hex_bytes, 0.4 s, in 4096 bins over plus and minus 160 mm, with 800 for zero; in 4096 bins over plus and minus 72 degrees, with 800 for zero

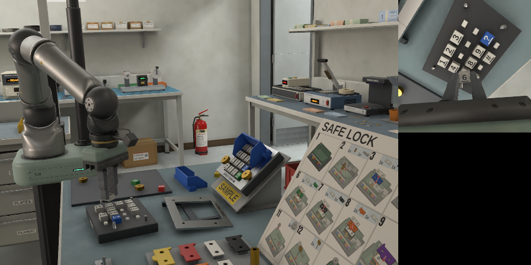R -234 357 975, 0 100 0, -50 0 -87, 20. Base. Camera 428, -1 21 98, 100 3 0

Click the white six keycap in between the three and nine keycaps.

A098838158058023B5EB1800800800
